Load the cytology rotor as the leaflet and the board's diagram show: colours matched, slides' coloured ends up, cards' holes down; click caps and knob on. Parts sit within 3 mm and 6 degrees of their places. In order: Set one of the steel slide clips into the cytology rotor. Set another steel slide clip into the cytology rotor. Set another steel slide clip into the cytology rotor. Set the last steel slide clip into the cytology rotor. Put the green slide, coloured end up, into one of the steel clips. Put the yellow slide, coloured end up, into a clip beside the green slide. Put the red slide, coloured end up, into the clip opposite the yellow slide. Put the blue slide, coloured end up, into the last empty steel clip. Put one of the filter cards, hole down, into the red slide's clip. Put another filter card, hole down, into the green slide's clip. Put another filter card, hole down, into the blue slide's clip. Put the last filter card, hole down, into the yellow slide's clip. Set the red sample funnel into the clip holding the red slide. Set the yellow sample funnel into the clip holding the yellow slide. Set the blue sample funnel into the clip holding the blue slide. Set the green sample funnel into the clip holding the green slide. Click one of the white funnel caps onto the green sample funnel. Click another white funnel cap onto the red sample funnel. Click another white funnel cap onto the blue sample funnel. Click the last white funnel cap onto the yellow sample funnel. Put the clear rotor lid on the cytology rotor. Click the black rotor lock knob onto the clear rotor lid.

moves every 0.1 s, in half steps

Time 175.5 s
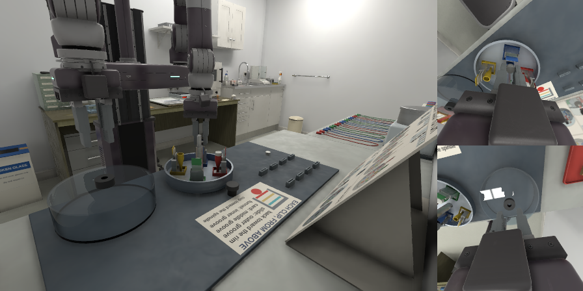C521 R444535343500600500430500429028e426417374 L488554401500600499600500500017e482432426

L499508502500500500500
L500506503
L500506503
L500506503
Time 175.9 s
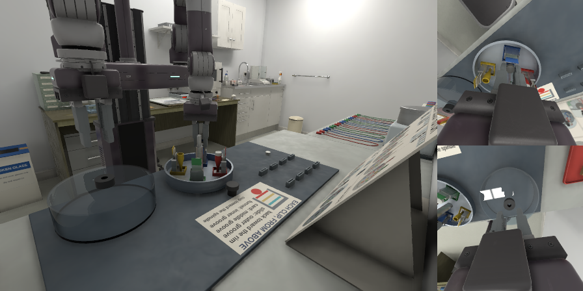C521 R444535344500600500430500429028e426417374 L488556401500600499600500500017e482433425

L499504502
L499502502
hold
hold
L500504503
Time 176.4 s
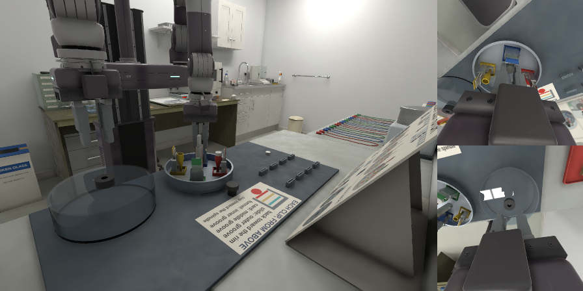C521 R444535344500600500430500429028e426417374 L488556400500600499600500500017e482434424

L500510503
L500518503
L500522503
L499520504
